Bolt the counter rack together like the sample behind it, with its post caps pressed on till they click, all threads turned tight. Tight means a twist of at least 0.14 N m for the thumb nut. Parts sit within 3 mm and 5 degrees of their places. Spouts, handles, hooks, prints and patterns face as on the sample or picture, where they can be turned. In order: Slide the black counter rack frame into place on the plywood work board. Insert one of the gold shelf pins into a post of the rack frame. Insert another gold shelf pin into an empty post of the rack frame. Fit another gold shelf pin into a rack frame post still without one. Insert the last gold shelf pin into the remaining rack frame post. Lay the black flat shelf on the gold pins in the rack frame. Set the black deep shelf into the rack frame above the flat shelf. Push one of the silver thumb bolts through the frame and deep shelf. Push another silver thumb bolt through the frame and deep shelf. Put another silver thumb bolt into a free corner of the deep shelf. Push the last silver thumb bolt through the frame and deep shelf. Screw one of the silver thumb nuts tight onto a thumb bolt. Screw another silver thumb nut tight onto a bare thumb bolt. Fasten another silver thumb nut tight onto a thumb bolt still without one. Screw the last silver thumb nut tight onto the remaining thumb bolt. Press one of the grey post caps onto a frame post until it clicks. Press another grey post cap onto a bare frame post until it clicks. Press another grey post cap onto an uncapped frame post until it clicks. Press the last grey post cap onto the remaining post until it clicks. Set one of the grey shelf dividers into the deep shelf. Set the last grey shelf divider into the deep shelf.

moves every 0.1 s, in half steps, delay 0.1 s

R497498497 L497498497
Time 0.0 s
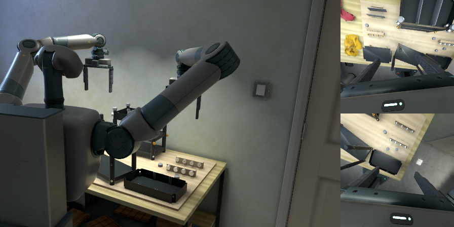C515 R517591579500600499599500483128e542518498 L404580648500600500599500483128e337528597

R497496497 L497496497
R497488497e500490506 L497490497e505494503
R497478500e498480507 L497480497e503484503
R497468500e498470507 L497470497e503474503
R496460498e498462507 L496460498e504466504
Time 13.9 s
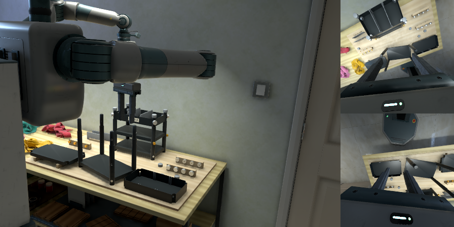C515 R451597567500600499423501564046e522526530 L436560635500600500577500436088e350481627

R422546548 L408622535500500500464e430570517
R450548528 L413624532e434570513
R475544514501500501500 L418626531e440576511
R490530504 L425626530e443590511
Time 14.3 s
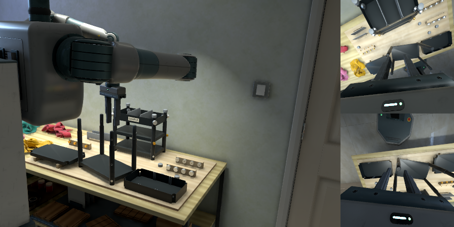C515 R438604575501600500423501564046e513530537 L422580641501600500577499436046e340491629

L434624525e454588509
L451604517
L470578511
L487544504503502500500
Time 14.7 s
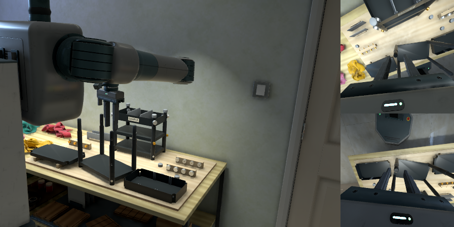C515 R436608576500600500423500564046e511533537 L409602646500600499577499436046e331505630

hold
hold
hold
hold
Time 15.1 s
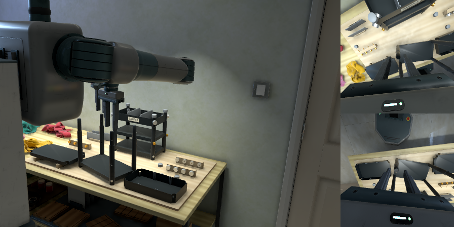C515 R436608575500600500423500564046e512533537 L408608647500600500576500435046e330508631

hold
hold
R502498496 L500496494
R503498495 L500494494
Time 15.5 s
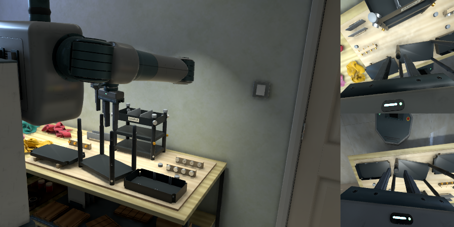C515 R436608576500600500423500564046e511533537 L408608647500600500576500435046e330508631

hold
hold
R500498497
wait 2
R502514496 L502512496
R502528496 L502528496
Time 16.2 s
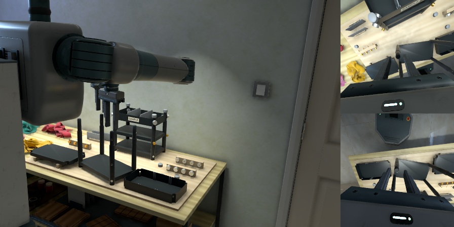C515 R437608575500600500423500564046e512533537 L408608646500600500576500435046e330508631

R502544496 L503542495
R503546497500502500500 L502546496
R503544497 L500544494
R502538496 L500538494
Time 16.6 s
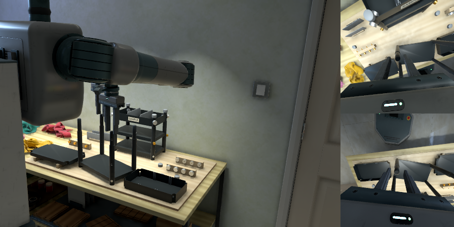C515 R437614575500600500423500564046e512537537 L408614646500600500576500435046e332511631

R500524497 L500524494
L502510496499498499500
hold
L500498497500500500500
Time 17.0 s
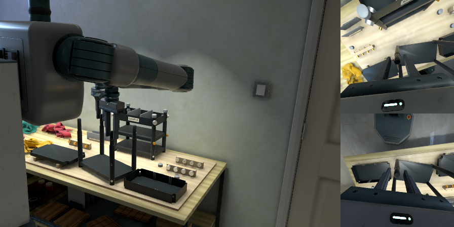C515 R437620575500600499424500565046e511541536 L408620646500600500576500435046e333513632

hold
R502498496500500500460 L500496497500500500460
R502498496500500500460 L500496497500500500460
R499498496500500500468 L500496497500500500460
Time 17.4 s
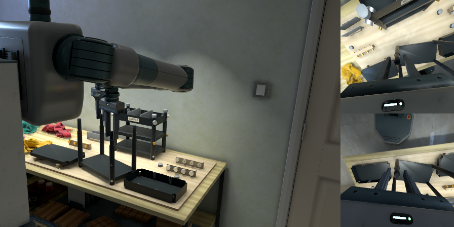C515 R437620575500600499424501565019e511541536 L408620646500600500576499436025e333513632

hold
R499496496
R500486497 L500486497
R502476496500498500500 L497476494500498500500e496486498
R510476496500490500500 L488474487500490500500
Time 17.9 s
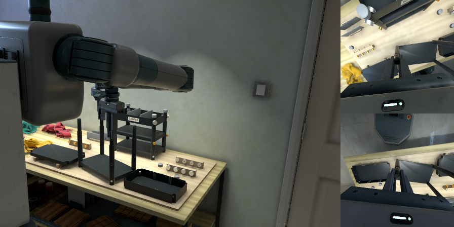C515 R437619575500600499424501565019e511541536 L408619646500600500576500435019e333513632

R516486494500482500500 L476484473500482500500e473504494
R524492494500474500500 L464490463500474500500e454518490
R529494496500470500500 L457494455500470500500
R528496499500470500500 L457494455499470499500
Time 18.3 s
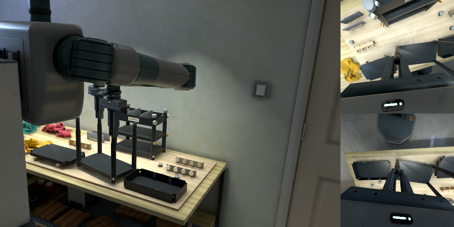C515 R440617575500600499418500557019e513538535 L405617643500600500582500443019e328513631

R524498500500474500500 L463498458499474499500
R516510499500484500500 L477508472499484499500
R509520498500492500500 L491518484
R503518497 L498516491
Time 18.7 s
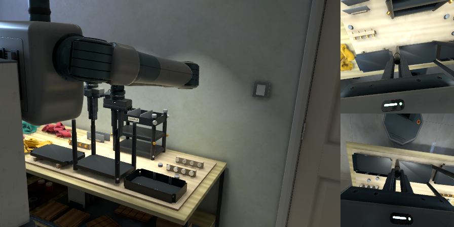C515 R444617575500600499410501543019e516537533 L398617636500600500591500457019e320515628

hold
R500500497 L502498496
hold
hold
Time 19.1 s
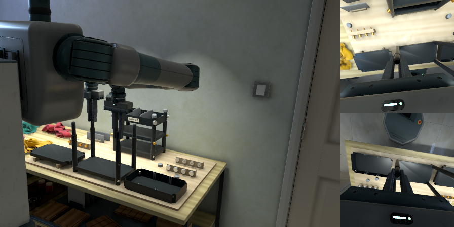C515 R444620575500600499409500542019e516539533 L398620636500600500591500458019e321516628

R500500497500500500521 L500500494500500500521
hold
hold
hold
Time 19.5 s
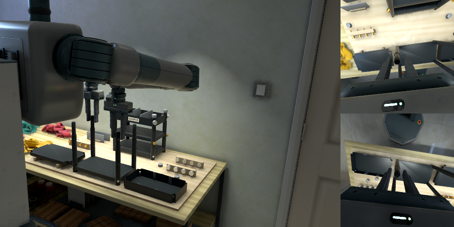C515 R444620575500600499409500542040e516539533 L398620636500600500591500458040e321516629

R500490497 L500488497
R500476497 L500474497
R500458497 L500456497
R500444497 L500442497
R505438493e507456502 L501442501501500499500
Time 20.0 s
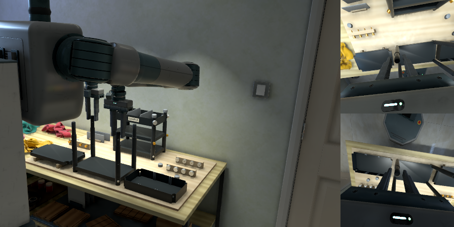C515 R444617575500600499409500542040e517537533 L398616636500600500591500458040e320515628

R514442485 L504452510504500499500
R534454469500502500500 L508476527509500495500
R562468450 L514504552515500492500e504498502
R589484428500504500500 L512538576520500490500
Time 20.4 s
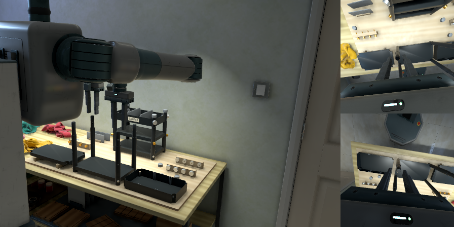C515 R447607573500600499409500542040e520530531 L398608638502600503591500458040e318512627

R608498414 L505570592525500489500
R618512404500504500500 L488596594528500489500
R621520402 L468612588526500487500
R621524402 L451620577525500489486
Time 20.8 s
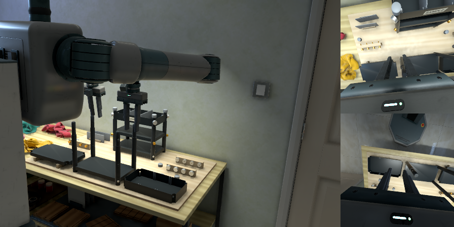C515 R465606560500600500410500544040e535528515 L399619653508599515591500458040e318516627

R619526402499502499500 L437622565523500490500e482554492
R617528403499504499500 L429624553520500490500
R619532402e551502344 L424622541519500491500
R623532403500504500500e537500343 L422622533517500492500
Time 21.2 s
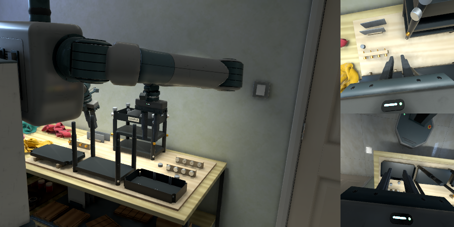C515 R486611544500600500411500545040e549530489 L390640666513595528591500458026e315526626

R620534403e527500341 L426620529515500492500
R620534403e515500346 L439608522512500495500
R620534403499502499500e507496352 L462586518507502496500e505564490
R621532405499504499500 L481556512506500497500e506552492
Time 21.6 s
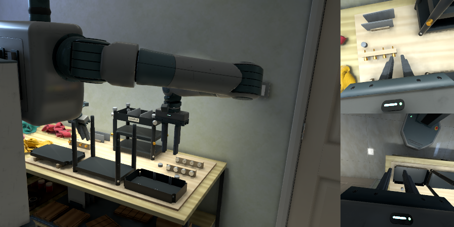C515 R508617528500600500412500547040e556530460 L377662672517591537591500458026e313537624

R621532405 L493528507e503532495
R618530404501504499500
R615528407
R601524418
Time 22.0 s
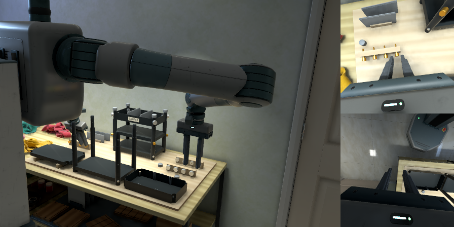C515 R530623512500600500413500549040e555529435 L375669673518590539591500458026e313543623

R580518436499502499500
R550510457499502499500
R525502480
hold
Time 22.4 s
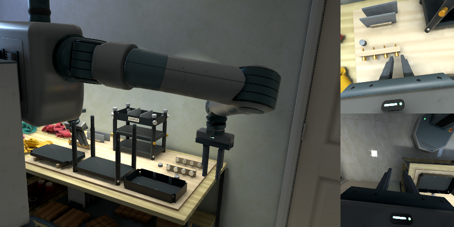C515 R545626500500600500413500550040e552528421 L375669673518590539591500458026e313543623

hold
hold
hold
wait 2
R497500500
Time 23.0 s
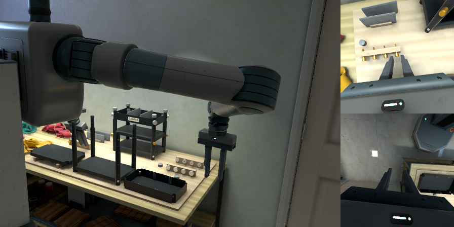C515 R546626499500600500413500550040e551528420 L375669673518590539591500458026e313543623

hold
hold
hold
L500510503
L504520507
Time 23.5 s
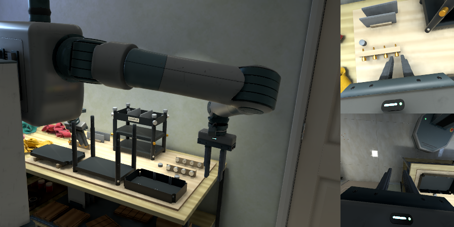C515 R546627499500600500413500550040e551528420 L375669673518590539591500458026e313543623

L507528510499502501500
L507524510
L502516509
L500506503500500500474
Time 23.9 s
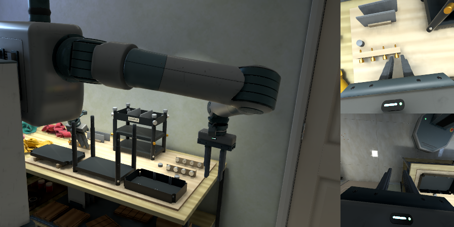C515 R546627499500600500413500550040e551528420 L376673675518591538591500458026e316546623

hold
hold
hold
L499498496
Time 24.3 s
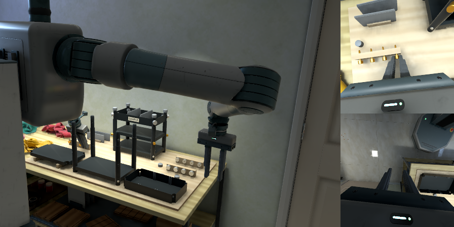C515 R546627499500600500413500550040e551528420 L376675676518591538591500458014e317546624

L492498483
L483498467
L476500455
L477496451500498500500
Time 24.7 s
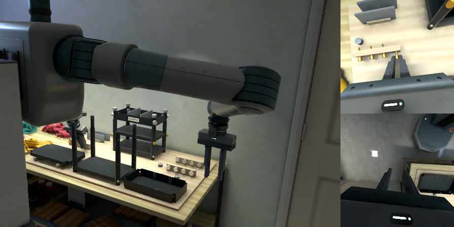C515 R546627499500600500413500550040e551528420 L374675672518591538591500458014e315547623

L485482460495486497500
L500460470489470497500
L524426476482452495500
L544398471478440493500e508452515
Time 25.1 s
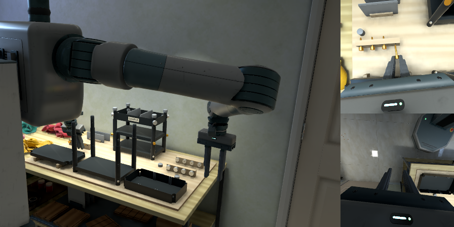C515 R546627499500600500413500550040e551528420 L372671666515592537595497468014e310545621

L566380465476434494500
L579374462478430496500
L594378458479430497500
L604384457480430499500
